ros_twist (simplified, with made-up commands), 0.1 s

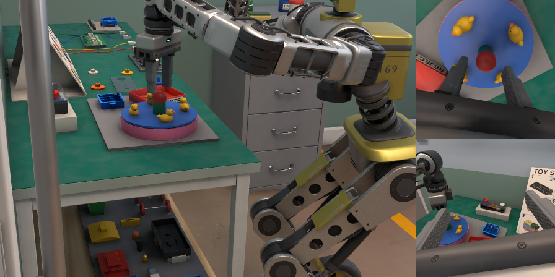R 420 -109 300, 77 64 -7, 63 -74 22, 110. L 487 164 109, 0 0 -100, 55 84 0, 51. Base. Camera 458 1466 514, -6 -92 -38, -100 5 3

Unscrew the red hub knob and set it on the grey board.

right_twist: {linear: {x: 0.000, y: 0.000, z: 0.000}, angular: {x: 0.00, y: 0.00, z: 0.00}}
right_gripper: {position: 0.110}
left_twist: {linear: {x: -0.001, y: 0.004, z: -0.077}, angular: {x: 0.00, y: 0.00, z: 0.00}}
left_gripper: {position: 0.051}
cmd_vel: {linear: {x: 0.000, y: 0.000}, angular: {z: 0.00}}
